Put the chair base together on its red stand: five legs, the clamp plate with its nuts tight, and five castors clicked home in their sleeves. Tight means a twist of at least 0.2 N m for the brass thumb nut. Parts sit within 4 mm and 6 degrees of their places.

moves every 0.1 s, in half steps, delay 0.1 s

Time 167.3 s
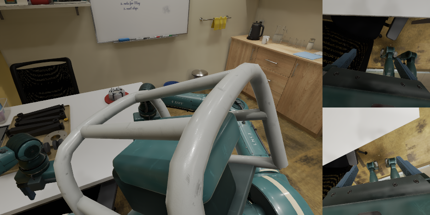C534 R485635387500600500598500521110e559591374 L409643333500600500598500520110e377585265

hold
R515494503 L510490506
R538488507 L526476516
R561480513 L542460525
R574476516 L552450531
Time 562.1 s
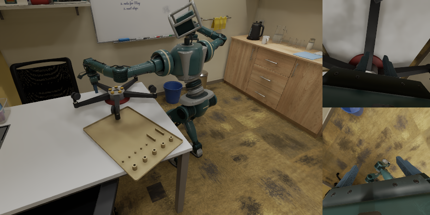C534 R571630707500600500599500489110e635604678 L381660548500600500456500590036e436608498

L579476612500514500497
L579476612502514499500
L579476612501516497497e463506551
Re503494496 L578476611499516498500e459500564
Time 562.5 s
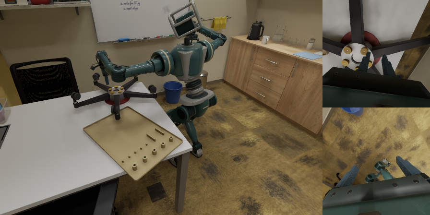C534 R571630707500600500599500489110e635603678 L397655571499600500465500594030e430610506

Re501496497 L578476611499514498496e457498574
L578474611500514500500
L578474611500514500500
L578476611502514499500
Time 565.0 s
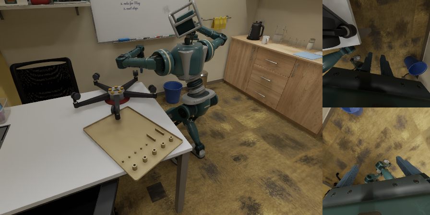C534 R574630706500600500599500490110e640603675 L455668645500600500500500600023e429618573

B449483504
B447482504
B450483503
B459486503
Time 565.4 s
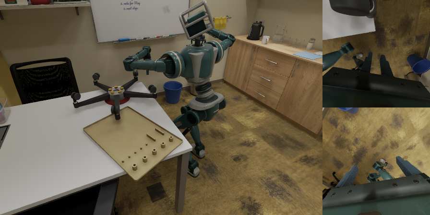C534 R591630693500600500600500491110e658603663 L472668632500600500498500600023e447618560

B473491502
B488496501
B494501500
B491504500
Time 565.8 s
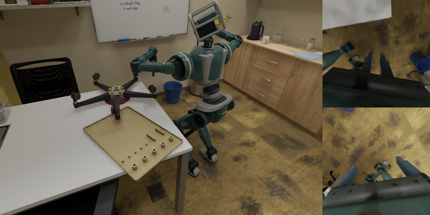C534 R600630687500600500600500491110e664603659 L481668625499600500498500600023e454618554

B481506500
B471508500
B462509500
B454511500
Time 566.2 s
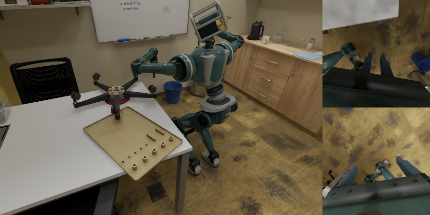C534 R603630679500600500600500491110e668603648 L484668617500600500498500600023e458618544

B448513500
B443515501
B438516501
B434517500
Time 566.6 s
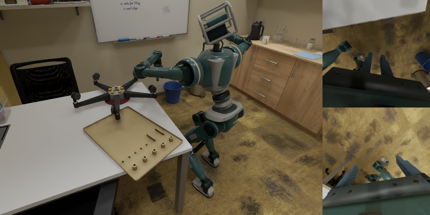C534 R612630658500600500600500491110e678603626 L493668596500600500498500600023e468618522

B431518500
B430518500
L500500500 B430518501
B430518500
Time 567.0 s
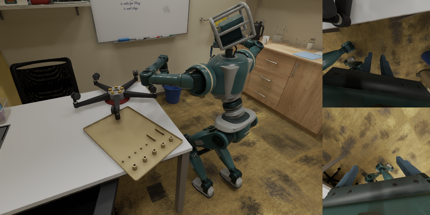C534 R624630631500600500600500491110e690603599 L506668568500600500498500600023e481618494

B431518500
B434517500
B438516501
B443515501
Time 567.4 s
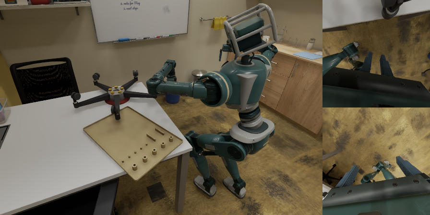C534 R636630604500600500600500492110e702603573 L518668542500600500498500600023e492618468

B448514500
B454512500
B461510500
B470508500
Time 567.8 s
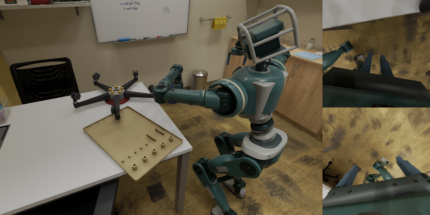C534 R645630584500600500600500492110e710603554 L527668521500600500498500600023e501618449

B478506500
B486503500
B494502499
B495503494
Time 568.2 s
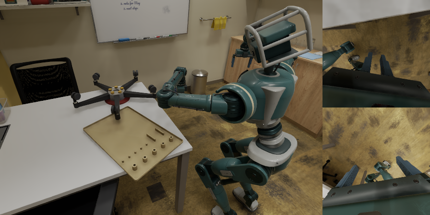C534 R648630576500600500600500492110e713603548 L530668514500600500498500600023e504618443

B489508483
B479514471
B471521459
B464526449
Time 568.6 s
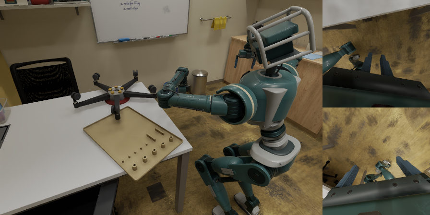C534 R657630568500600500599500486110e721603532 L535668513500600500504500600023e504618444

B458531440
B453535432
B449538426
B447540422
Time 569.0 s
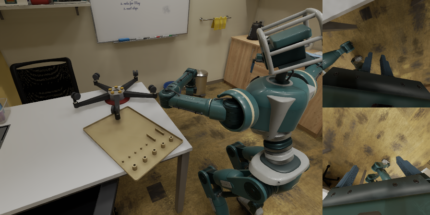C534 R679630539500600500595500468110e737603489 L549668506500600500521500598023e507618444

B446542420
B446543419
B447541421
B449539424
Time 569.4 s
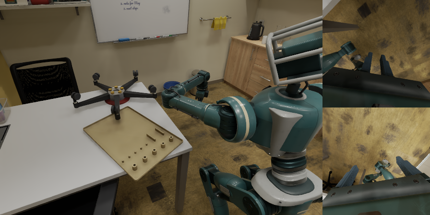C534 R699630496500600500585500447110e744603434 L565668494500600500543500590023e510618443

B453536429
B457533436
B462529444
B468523454
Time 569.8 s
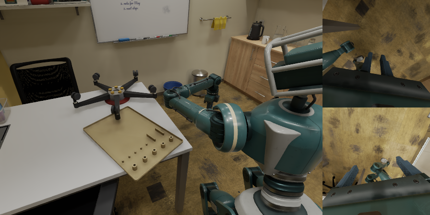C534 R708630456500600501573500431110e740603389 L577668481500600500561500580023e512618442

B476517465
B484511477
B492506488
B493504496
